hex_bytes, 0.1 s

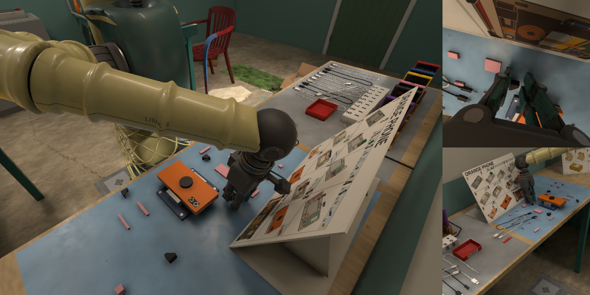R 34 451 326, -19 97 18, -71 -1 -70, 24. Base. Camera 480, -1 67 74, 100 1 0

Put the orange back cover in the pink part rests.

7DB7F9784800800800C90800800800
